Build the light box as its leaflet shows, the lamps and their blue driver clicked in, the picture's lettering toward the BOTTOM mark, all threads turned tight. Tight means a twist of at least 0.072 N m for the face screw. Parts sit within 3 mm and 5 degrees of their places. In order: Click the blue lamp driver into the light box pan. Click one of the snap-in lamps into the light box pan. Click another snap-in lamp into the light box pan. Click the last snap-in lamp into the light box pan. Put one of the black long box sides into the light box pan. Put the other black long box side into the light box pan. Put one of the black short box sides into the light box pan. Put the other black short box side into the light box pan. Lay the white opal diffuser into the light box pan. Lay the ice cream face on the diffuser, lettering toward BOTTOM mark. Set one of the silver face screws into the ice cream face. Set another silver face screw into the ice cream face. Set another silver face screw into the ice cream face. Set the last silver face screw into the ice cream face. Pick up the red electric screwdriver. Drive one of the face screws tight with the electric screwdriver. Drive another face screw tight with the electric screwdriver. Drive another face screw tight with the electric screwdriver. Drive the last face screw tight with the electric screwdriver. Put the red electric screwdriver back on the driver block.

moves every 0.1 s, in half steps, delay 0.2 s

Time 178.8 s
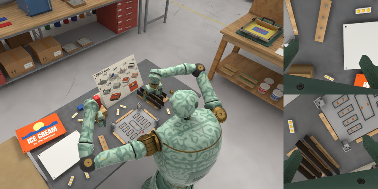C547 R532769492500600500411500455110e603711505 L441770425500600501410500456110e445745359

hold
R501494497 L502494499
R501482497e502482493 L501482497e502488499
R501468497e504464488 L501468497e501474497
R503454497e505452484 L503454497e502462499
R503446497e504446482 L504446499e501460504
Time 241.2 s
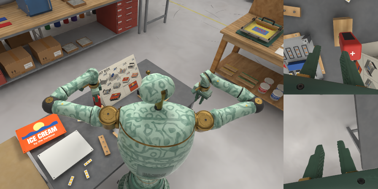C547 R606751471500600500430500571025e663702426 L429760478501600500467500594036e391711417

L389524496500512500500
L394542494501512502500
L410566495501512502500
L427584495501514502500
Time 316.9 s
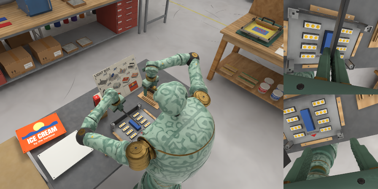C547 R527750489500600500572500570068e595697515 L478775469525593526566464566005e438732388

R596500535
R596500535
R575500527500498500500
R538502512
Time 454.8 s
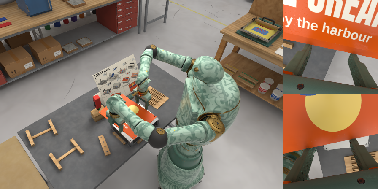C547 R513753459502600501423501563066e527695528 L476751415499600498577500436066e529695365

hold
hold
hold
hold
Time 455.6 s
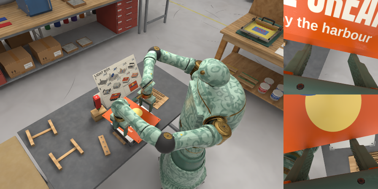C547 R518753454502600502422500563066e530695525 L481750410498600498578500437066e534695361

hold
hold
R482512510495484504500 L517514520505484496500
R470530529495472504500 L528530526505470496500
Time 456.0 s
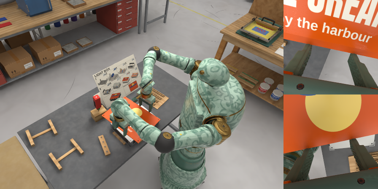C547 R517753455502600502422500563066e530695525 L481751410498600498578500437066e534695361

R464536536495466504500 L532538531503464497500
R463534534496466506500 L532538533504464499500
R464534531496466506500 L533538535506464498500
R463534527495466504500 L533536535508464497500
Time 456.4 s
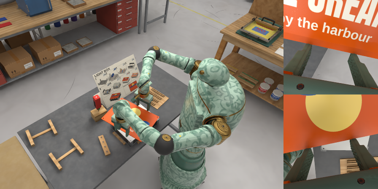C547 R513759461502600502414501550067e531698530 L484756412498600498586500450067e534698360

R462536526495466504500 L532536540508464497500
R462534524493466504500 L531536542506464498500
R465534520493466504500 L532536544506466498500
R465534520495466504500 L533536546508466499500
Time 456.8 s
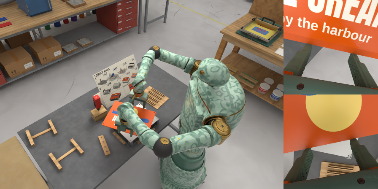C547 R506767471502600503404501529068e532701536 L489765415499600497596500471067e533703360

R465534516494466502500 L531536547508466499500
R466532512492470503500 L526532546506468500500
R481520500492480503500 L517518538506478500500
R496504489
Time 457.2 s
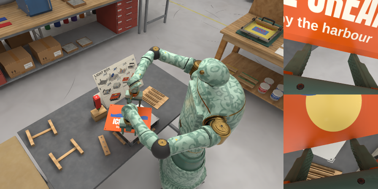C547 R498775479501600503400501505068e533705539 L494774421500600497600500495067e532709361

hold
hold
hold
hold
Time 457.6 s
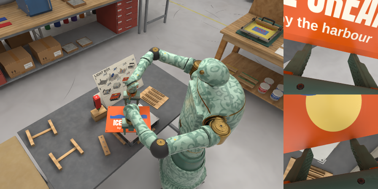C547 R495779481501600503400501497068e533706539 L496777423500600496600500503067e531711363

hold
R489510493494486502500 L510510530509484501500
R472526505494474502500 L519528544509472501500
R465536510492468501500 L522536552507466502500
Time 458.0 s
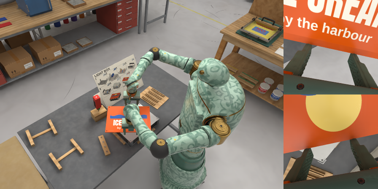C547 R495779481501600503400501497068e533706539 L496777423500600497600500503067e531711363

R467538509492468501500 L522534554507466502500
R470536506494468500500 L522534554507466502500
R472536503496468499500 L521534554507466502500
R471536501496468499500 L517534556505468503500
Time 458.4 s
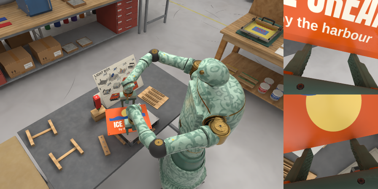C547 R488786487500600502403500476067e532710539 L501784430501600497597500524066e530717366

R470538500493468498500 L513534557506468504500
R472540499493468498500 L514536559506466504500
R475540496495468497500 L512534559506468504500
R477538495495470497500 L510534560506468506500
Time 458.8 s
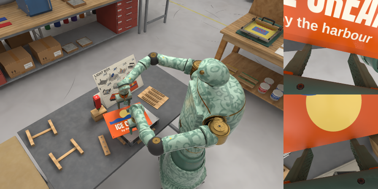C547 R480794491499600502411500454067e531715535 L505793438502600497589500546067e529725373

R478538493495470497500 L507534559506468506500
R484542491495476497500 L502536550504474507500
R492544488495484497500 L498536539504482505500
R502530487497492497500 L496522525
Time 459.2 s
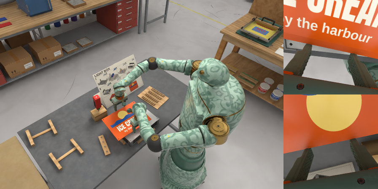C547 R472803494499600502424500435066e530721529 L509802448502600498576500565066e530732382

L492504515506496506500
hold
L492494509504500505500
R511498483494502496500
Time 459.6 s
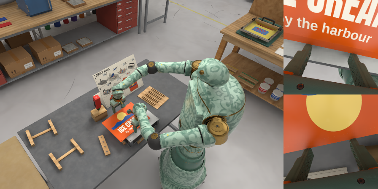C547 R470809494498600502430500428066e529726525 L510807452502600498570500571066e531737386

hold
hold
R532498487495502497500 L512494511504500507500
R554494490496502499500 L532492512505500509500
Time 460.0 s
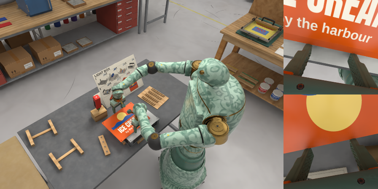C547 R470809494498600502430500428066e529726525 L510808452502600498570500571066e531737386

R563492491496504499500 L541492514505502509500e504510488
R563490491496504499500 L539492514505502509500e504510492
R563494491496502499500 L539492514505502509500e503508495
R560494490496502499500 L536494513
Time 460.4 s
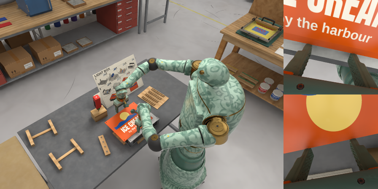C547 R476808495496600502430499429067e531723533 L517807453500600498570502571066e531738384

R543498490496502499500 L521500512504502507500
R525504487497502499500 L504506511505500509500
R519504481497498499500 L503504508505498509500
R523504475497496497500 L508498506504496505500
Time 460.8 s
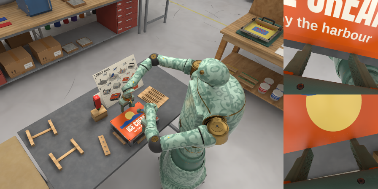C547 R485807496493600502429496429067e534720541 L525808453497600498571504571066e532739384

R520510478491498492500 L504494507500498500500
R516518486487502487500 L497494510497500497500
R518514496490506489500 L490494514499504498500
R517506501494508494500 L487496517503506501500
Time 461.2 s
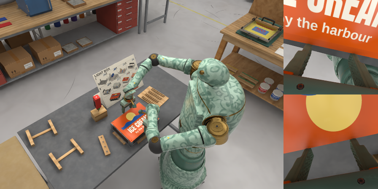C547 R486808494493600501431496427067e534721541 L527809453497600497569504572066e532740384

R516502497498506494500 L488498515507504502500
R514504491499504492500 L489502512509502501500
R509504490499502492500 L488500515509500501500
R508502491 L486496515
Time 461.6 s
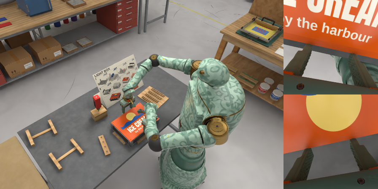C547 R487811496496600500429497430067e535723542 L527809453500600495571503570066e532739386

R509500489 L487496513
R509500484496502495500 L490496508
hold
R511500483
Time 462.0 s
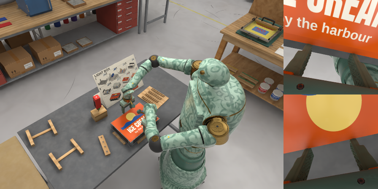C547 R487811496498600501429499430067e534723541 L527810453502600497571501570066e532740385

hold
hold
R506496492 L497494503
R501494496 L502492499
R496490499 L505488496
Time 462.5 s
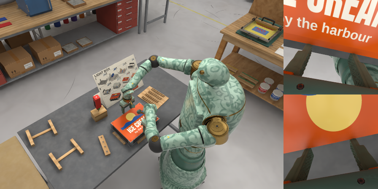C547 R487812496498600501429499430067e534723540 L526810453501600497571501570066e532740385

R495490504 L506488494
R497492505
L502498499
hold
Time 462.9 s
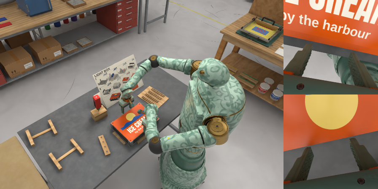C547 R486810496500600499429499430066e534723540 L527808452500600499571501570066e532740382

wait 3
R502500499
hold
hold
R502498499
hold
R500490500 L500496500
R500454500 L500480500
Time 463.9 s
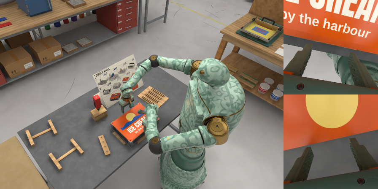C547 R486810496500600499428499430066e534723540 L527808452500600499571501570066e532740382

R503412501 L502466499
R503388501 L502474499
R502384499 L502490499
R502386499
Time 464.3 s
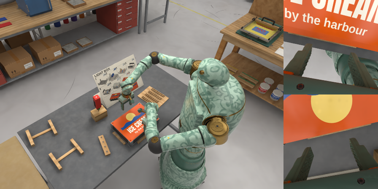C547 R486798496500600499428499430066e534717543 L527803452499600499571501570066e531737382

R504388501
R513390508
R527394516
R545404527
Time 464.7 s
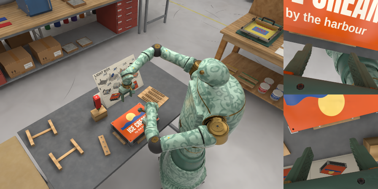C547 R487771497499600499428499430066e538700547 L527803452500600499571501570066e531737382

R563420538
R580444549
R590462554501498497500
R596480558
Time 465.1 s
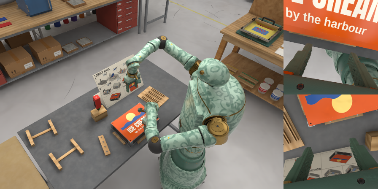C547 R499754504499600499428498430066e548691558 L527803452500600499571501570066e531737382

R596492560501500497500
R598498560
R598500560
R598500560
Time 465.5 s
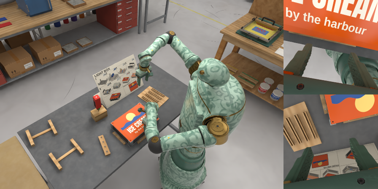C547 R516752515499600499429499430066e560691569 L527803452500600499571501570066e531737382

R592500553
R560500533
R523502513
R503502501
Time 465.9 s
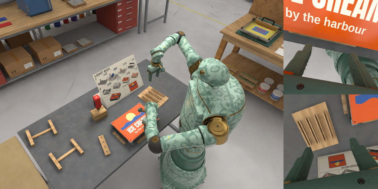C547 R536752526499600499429499430066e580698582 L527803452500600499571501570066e531737382

hold
hold
B500500494
B499500484
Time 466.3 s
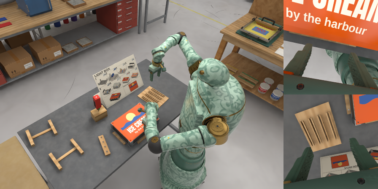C547 R536752526500600499429500430066e582700583 L527803452500600499571501570066e531737382

B499500473
B499500462
B499500451
B499500442
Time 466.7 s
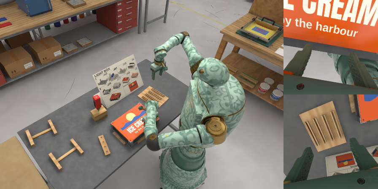C547 R541752531500600499425500434066e588700584 L528803457500600499575501566066e528737385

B499500435
B499500429
B499500424
B499500420
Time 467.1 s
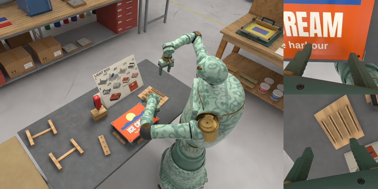C547 R558752543500600499414500448066e611700587 L531803473499600499586501552066e520737401

B499500419
B498499420
B498499423
B499500426
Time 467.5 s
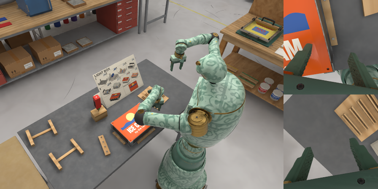C547 R582752555500600499405500470066e644700585 L540803492499600499595501530066e512737425

B499500432
B499500438
B499500447
B499500457
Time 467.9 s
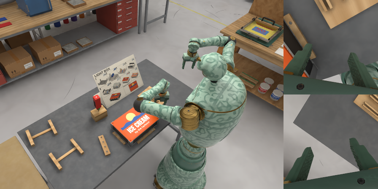C547 R605752560500600499400500491066e674700576 L551803508499600499600501510066e510737448

B499500468
B500500479
B500500490
hold
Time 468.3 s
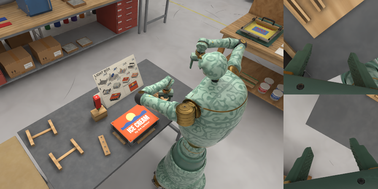C547 R619752560500600499400500502066e690700567 L559803515499600500600501498066e511737462

hold
hold
L481472487500500500460
L457448472500500500460
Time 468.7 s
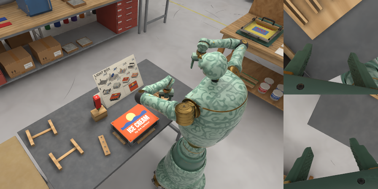C547 R620752560500600499400500503066e692700566 L560803516499600500600501497066e511737464

L433460457500500500460
L416490446500500500489
L408504440
L408506440
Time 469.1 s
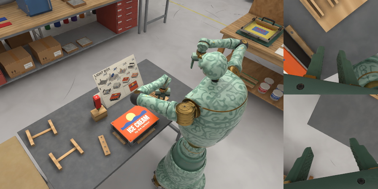C547 R620752560500600499400500503066e692700566 L550796509499600500600501497022e504731458

L408506440
L408506440
L408506440
L408504440497500499500
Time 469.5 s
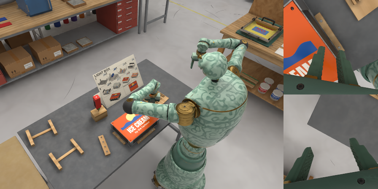C547 R620752560500600499400500503066e692700566 L527798496499600501600501497022e493728434

L408504440
L409506442
L408506440
L411504442
